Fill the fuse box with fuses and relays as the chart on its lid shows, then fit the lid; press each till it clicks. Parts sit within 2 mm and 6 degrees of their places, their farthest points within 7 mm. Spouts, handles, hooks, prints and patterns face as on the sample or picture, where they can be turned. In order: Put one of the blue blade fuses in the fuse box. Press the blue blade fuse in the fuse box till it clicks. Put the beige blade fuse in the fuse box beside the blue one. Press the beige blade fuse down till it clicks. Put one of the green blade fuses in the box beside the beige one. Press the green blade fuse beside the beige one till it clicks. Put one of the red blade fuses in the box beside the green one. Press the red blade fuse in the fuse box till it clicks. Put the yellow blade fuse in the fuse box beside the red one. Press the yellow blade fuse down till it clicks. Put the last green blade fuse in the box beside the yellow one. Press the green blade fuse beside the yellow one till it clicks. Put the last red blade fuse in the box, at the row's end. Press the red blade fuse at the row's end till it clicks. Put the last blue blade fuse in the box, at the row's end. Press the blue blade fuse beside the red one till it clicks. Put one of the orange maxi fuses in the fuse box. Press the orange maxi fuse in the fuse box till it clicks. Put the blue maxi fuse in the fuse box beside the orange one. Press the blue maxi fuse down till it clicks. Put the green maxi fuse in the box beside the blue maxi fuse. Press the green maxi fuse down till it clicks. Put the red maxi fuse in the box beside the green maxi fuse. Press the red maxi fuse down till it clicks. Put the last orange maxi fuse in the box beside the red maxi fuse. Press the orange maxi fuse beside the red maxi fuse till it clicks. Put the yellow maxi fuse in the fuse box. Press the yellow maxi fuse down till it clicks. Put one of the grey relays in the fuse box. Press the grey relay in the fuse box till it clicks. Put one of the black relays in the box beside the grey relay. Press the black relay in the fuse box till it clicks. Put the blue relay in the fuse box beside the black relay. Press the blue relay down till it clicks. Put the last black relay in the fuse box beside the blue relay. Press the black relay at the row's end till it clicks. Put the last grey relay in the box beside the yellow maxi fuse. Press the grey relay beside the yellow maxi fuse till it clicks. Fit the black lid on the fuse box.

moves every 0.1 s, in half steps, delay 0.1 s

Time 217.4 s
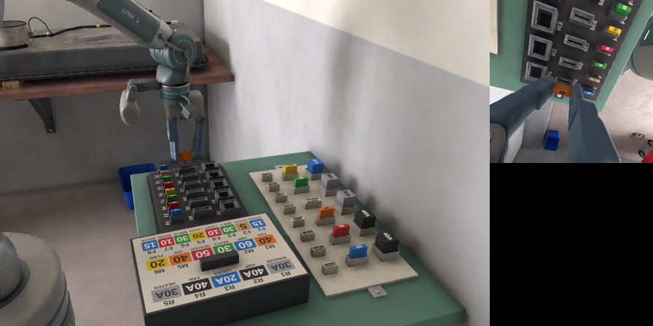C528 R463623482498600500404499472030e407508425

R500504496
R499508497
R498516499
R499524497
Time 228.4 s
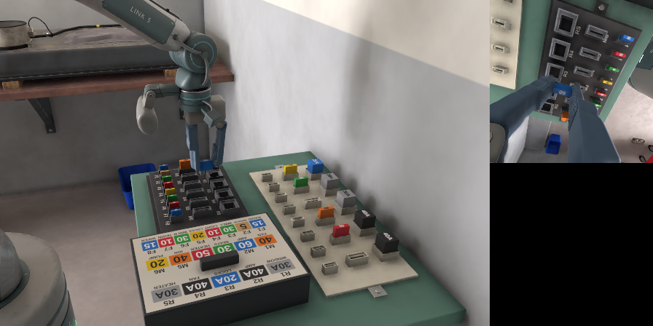C528 R475620466500600500404500472030e408507418

R463512530
R483510514
hold
R496500498
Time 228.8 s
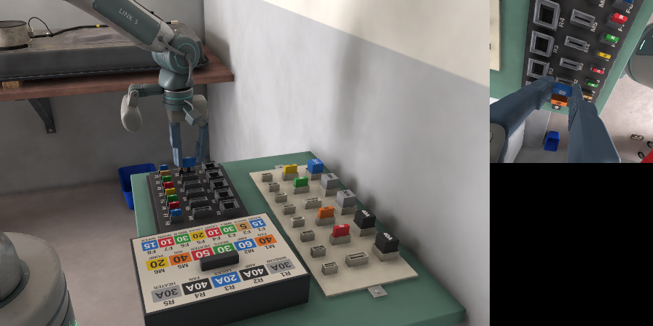C528 R466623473499600501404499472030e406507420

hold
hold
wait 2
R499498497
R500498496
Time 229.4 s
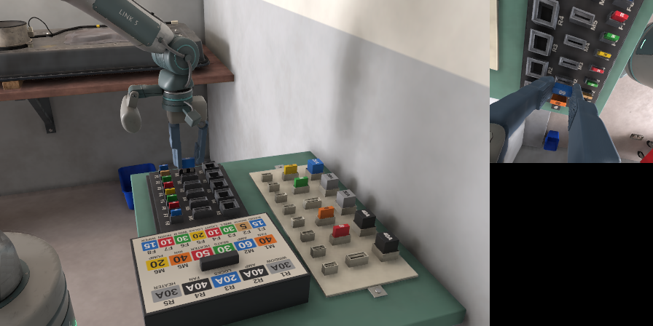C528 R466623473498600501404499472030e406507420

hold
hold
hold
R498502499501500498500
R498508499
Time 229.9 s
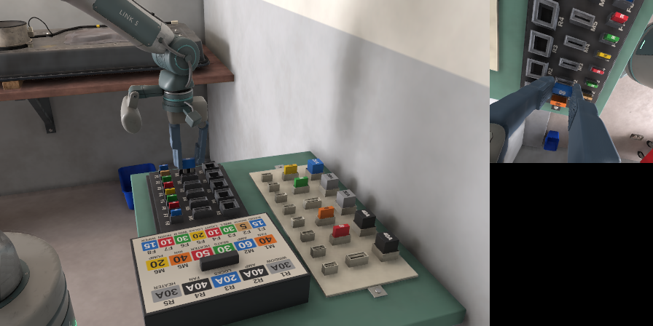C528 R466623473498600501404499472030e406507420

R499518497
R499526497
R499528497
R498526499499498502500
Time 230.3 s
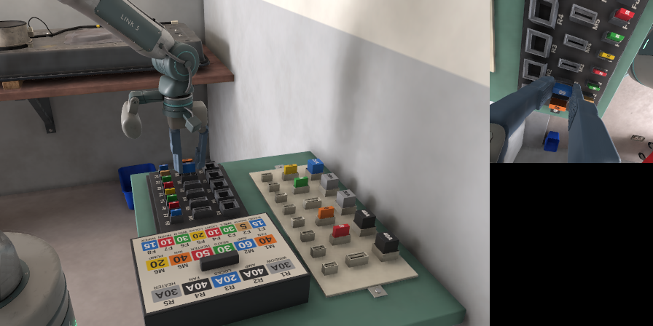C528 R466627473499600502404500472030e407508421

R496530498
R496532498499500506500
R496534498
hold
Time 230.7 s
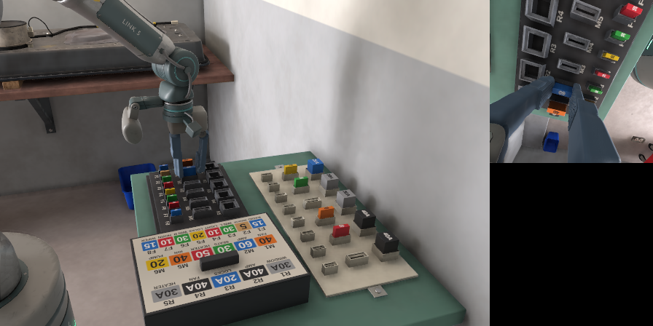C528 R466629473499600502404500471031e409508423

hold
R498514499500500500500
R499502497501500498510
R499498497501500498509
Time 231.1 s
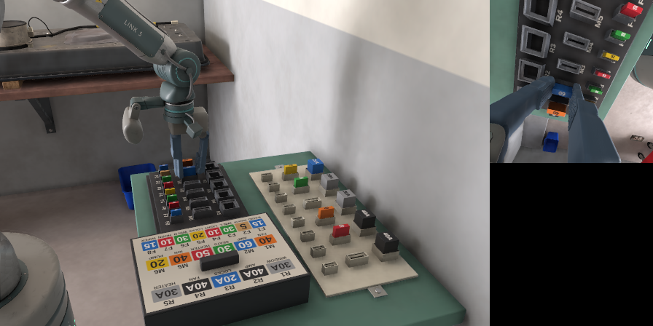C528 R466629473498600501404499472030e409509423

R499498497501500498500
hold
hold
hold
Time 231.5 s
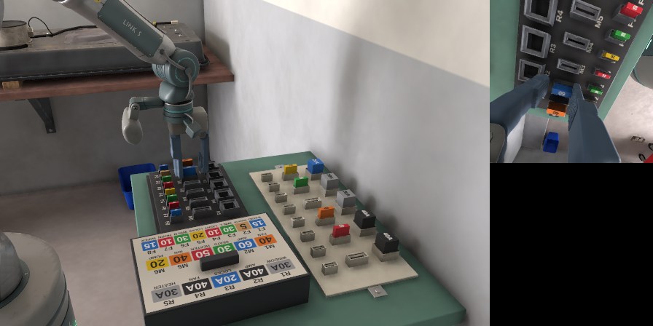C528 R466629473499600501404500472039e408508422

R496456498
R499420497
R517428502
R535474507
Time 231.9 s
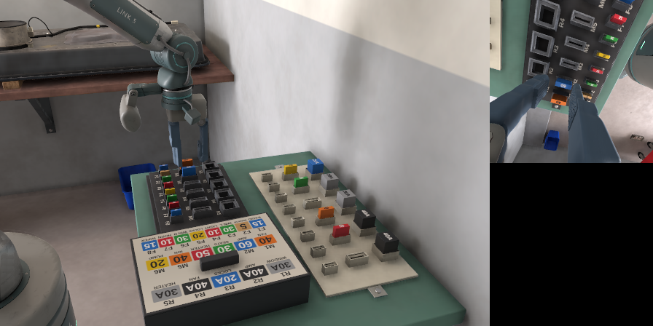C528 R466620473500600502404500472039e405507419

R532520508
R514540503
R499538497
R497528496
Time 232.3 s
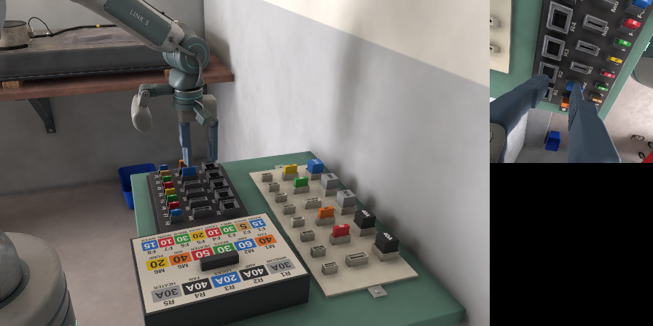C528 R471624474499600501404499472039e409508422

R497524496
R496534498
R496534498
hold
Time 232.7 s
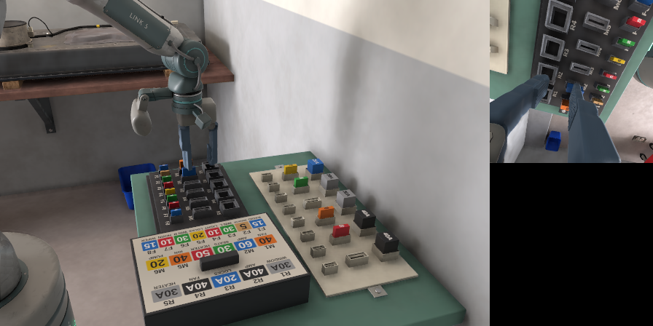C528 R471625474500600502404501472039e410509423

hold
R496508498
R501484498
R514472496
R534466491
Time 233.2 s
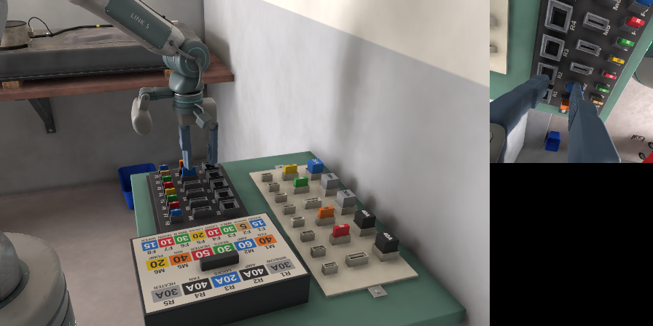C528 R472624474499600501404499472039e410509423

R567476489
R595488488498500499500
R611496485
R615500485
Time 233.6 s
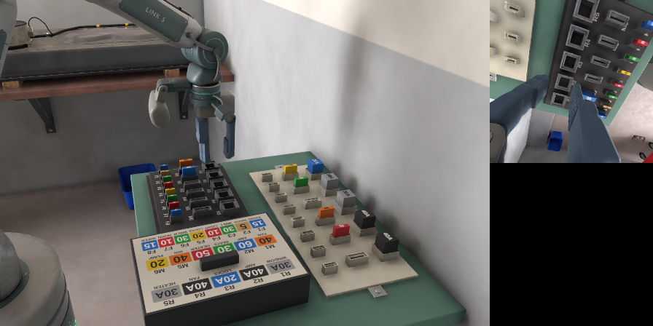C528 R484620473499600501404499472039e416511423

R616504483
R616510483
R614512482499502497500
R611514485
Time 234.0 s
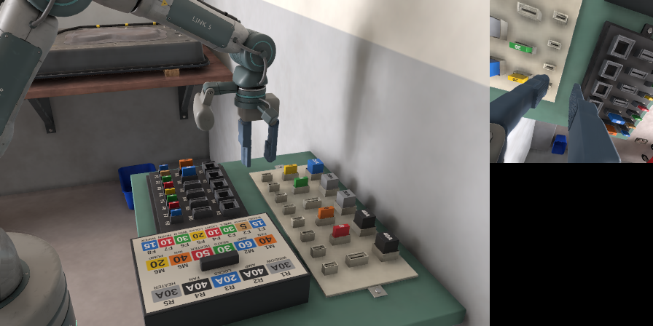C528 R508621470499600501404499471039e432520427

R598518487
R576520489499500497500
R545516492
R520510497
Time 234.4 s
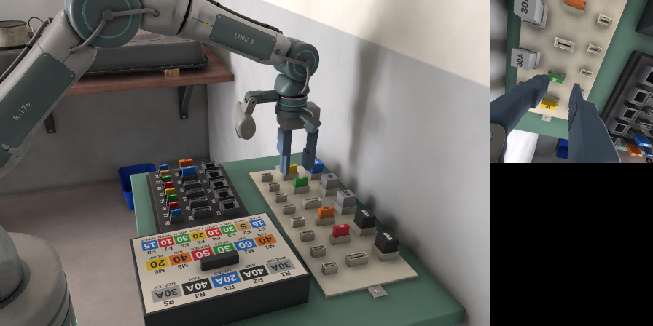C528 R528625467499600500404499472039e446531429

hold
hold
hold
R498512499
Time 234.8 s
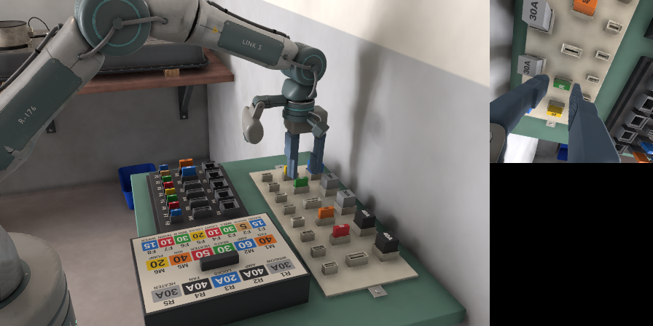C528 R531626467500600500404500472039e448534429

R500526500501500498500
R501532498
R503524499
R501512498
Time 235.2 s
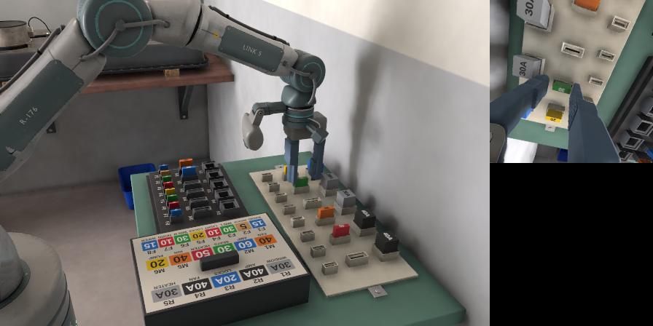C528 R531631467501600500404501472039e449535430

hold
hold
R498496499500500500461
hold
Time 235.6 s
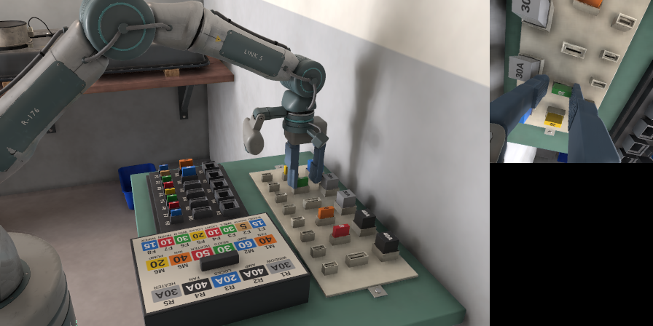C528 R532633467501600500404501472039e450535430

hold
hold
hold
hold
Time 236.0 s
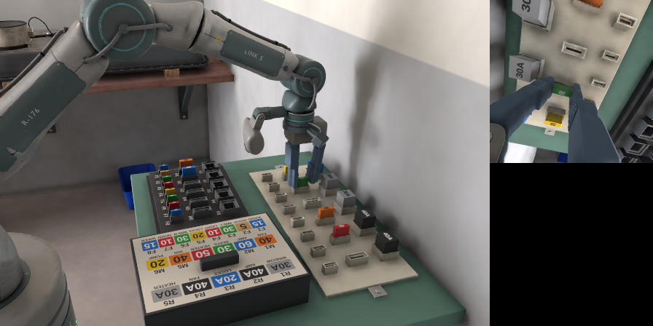C528 R532633467500600500404500472030e450536430

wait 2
R499472497
R496448498
R484444496
R463460496
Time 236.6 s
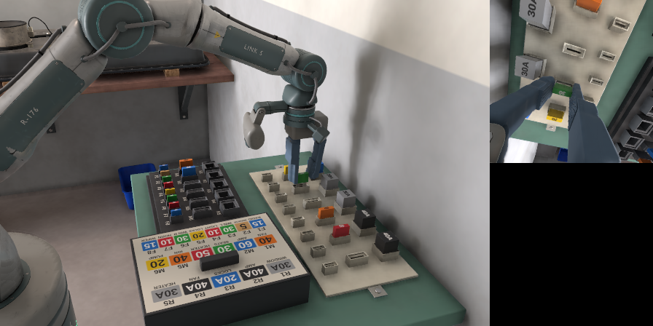C528 R532628467500600500404500472030e449534429

R437470495
R412476494
R397482492
R393486492
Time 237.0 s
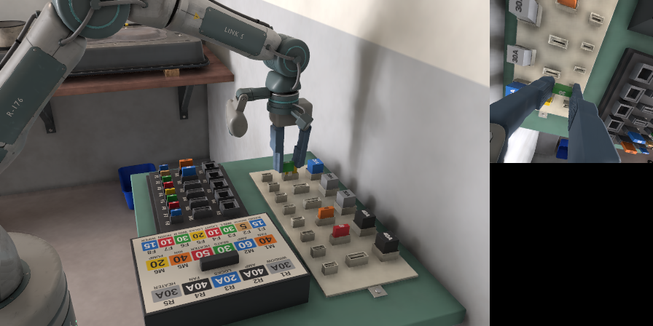C528 R520622467501600500404501472030e439525427

R394490491
R394494491
R394498491
R393498492500500504500
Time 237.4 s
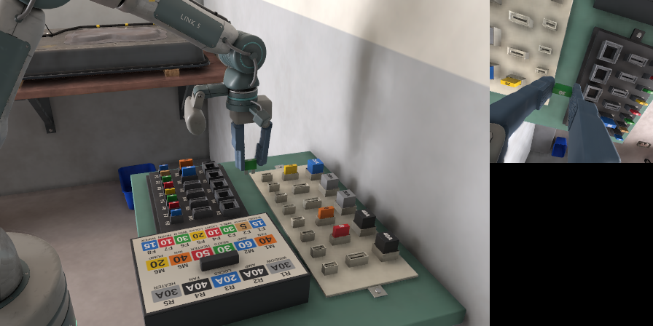C528 R499620465501600500404501472030e423514423

R395500493
R399504493
R415506493
R438506494
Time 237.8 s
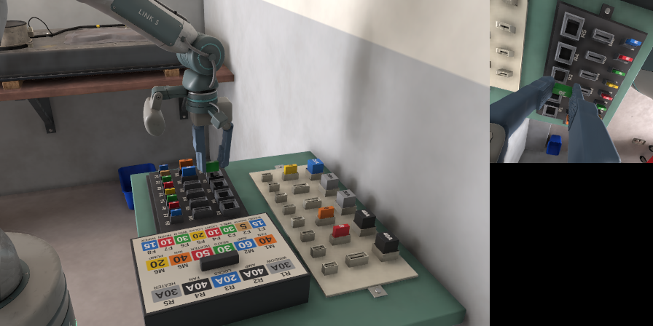C528 R478621464500600500404500472030e410508419

R463506496
R481506497
hold
hold
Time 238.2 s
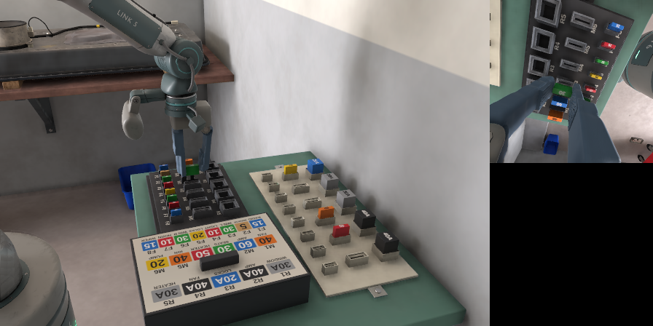C528 R469623463499600500404499472030e405506417

hold
R498498499
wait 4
R498502499
R498508499
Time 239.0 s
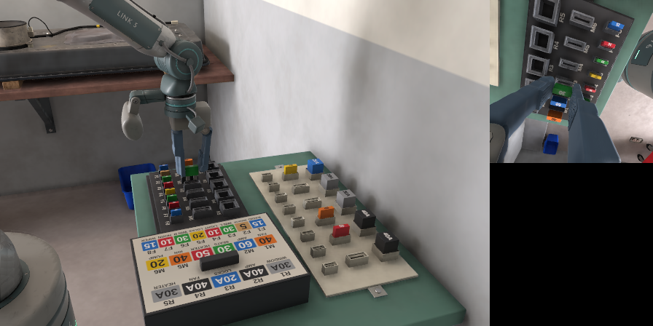C528 R469623463499600500404499472030e405506417

R498518499
R499526497
R497528496
R497528496501498503500
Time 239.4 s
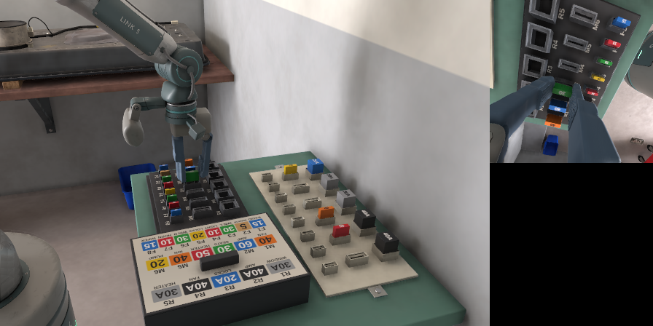C528 R469627464499600500404499472030e407507418

R496530498500500504500
R496534498499500506500
R496532498497500505500
hold
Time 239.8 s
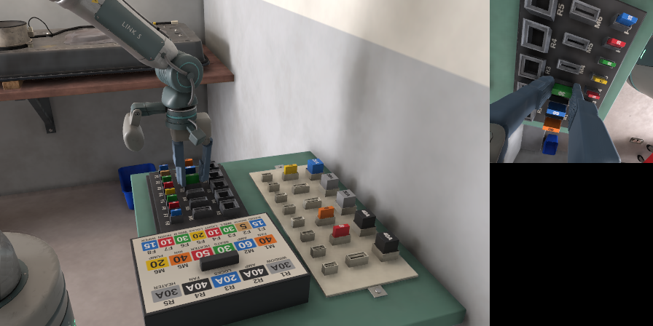C528 R469629463499600501404499472030e409507419

hold
R499514497500500500500
R499500497501500498510
R499498497502500496508
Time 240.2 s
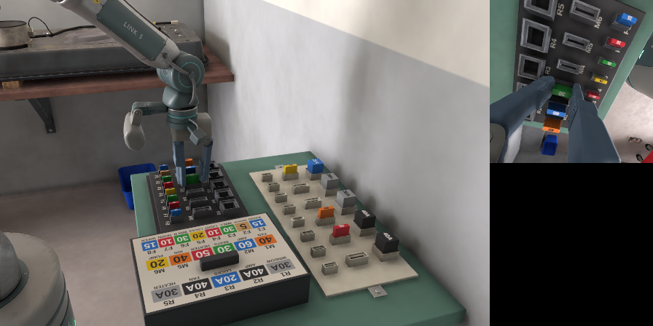C528 R469629463498600500404498472030e409508419

hold
hold
hold
hold
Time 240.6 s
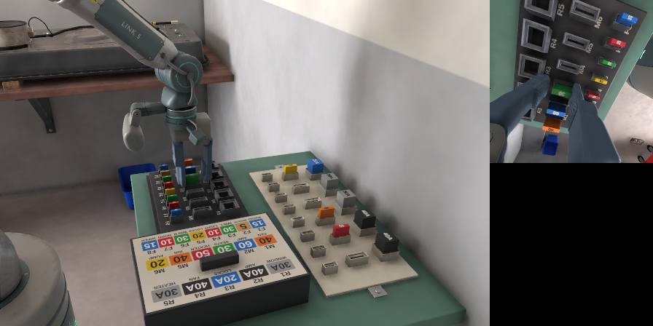C528 R469629463499600501404500472038e408507419

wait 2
R496454498
R498420499
R516428504
R535476507
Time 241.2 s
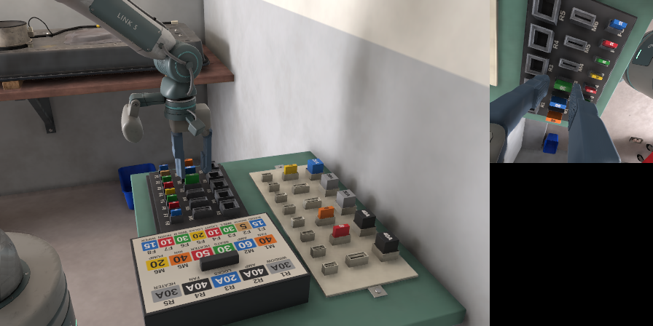C528 R469622463500600501404500472038e404506416

R532520508
R514540503
R498538499
R496528498
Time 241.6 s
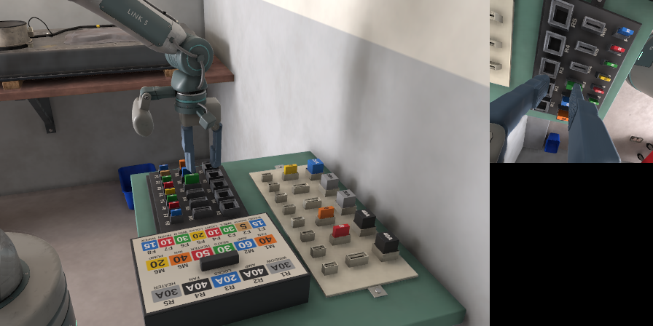C528 R474622465499600501404499472038e409507418

R498524499
R498532499
R498534499
R498534499497500501500
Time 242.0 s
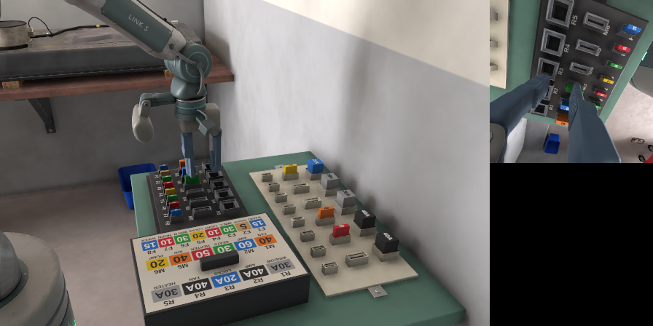C528 R474625465500600501404500472038e410508419

hold
hold
R498506499
R502482496
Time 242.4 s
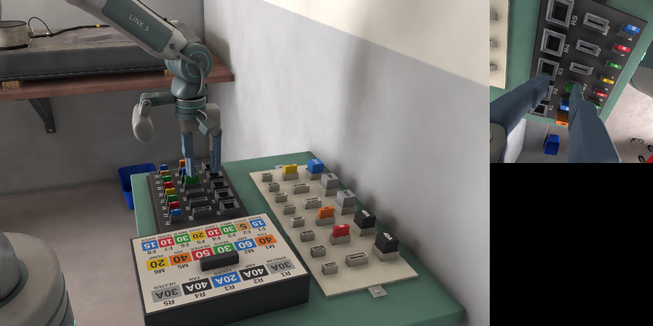C528 R474625465500600500404500472038e410508420

R513472489
R528470477
R555478461
R579486447
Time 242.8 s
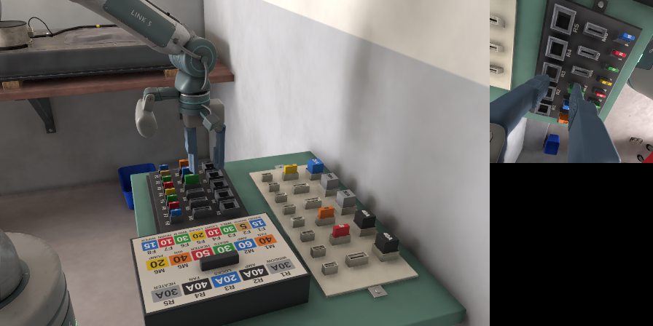C528 R477621463499600500404499472038e410508418

R595492438
R597496434501500498500
R599500435
R597502434
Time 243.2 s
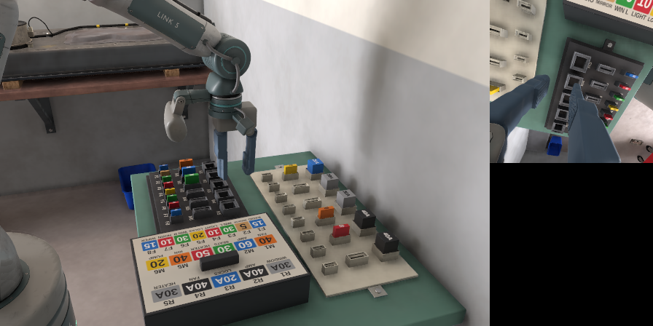C528 R495619452499600501404499472038e419511416

R599504435
R599504435
R598506437
R598508437499500497500
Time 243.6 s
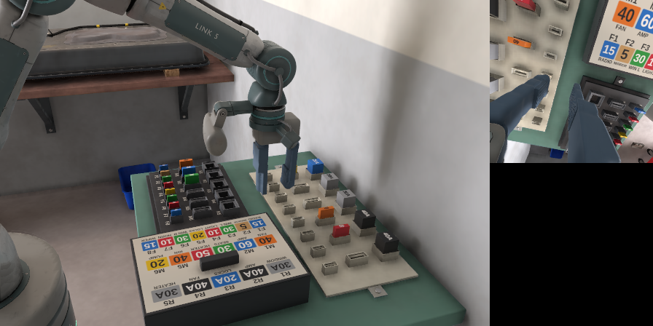C528 R515620439499600501404499471038e432517414

R598512437
R593514437
R581516446
R564516457
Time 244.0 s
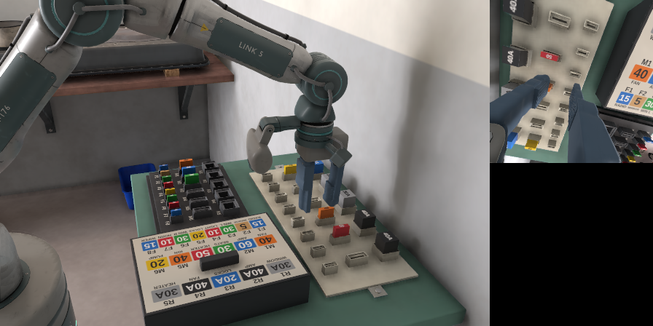C528 R535623426499600501404500471038e447527410

R538514475
R517508489
hold
R498498499
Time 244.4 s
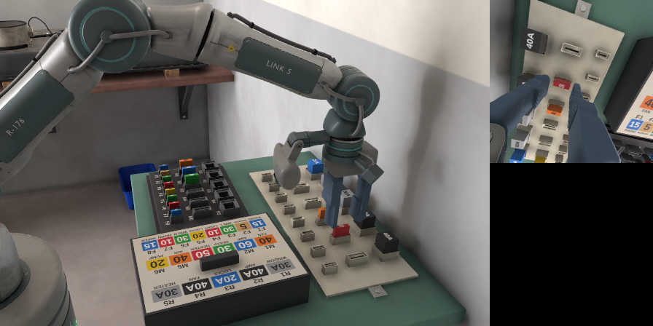C528 R545626420500600501404500471038e454534408

hold
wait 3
R497498501
R496498503
hold
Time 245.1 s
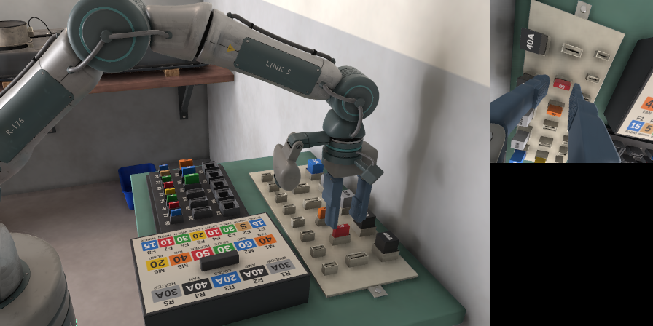C528 R545626420500600500404500471038e454534408

hold
hold
R500510500
R500524500
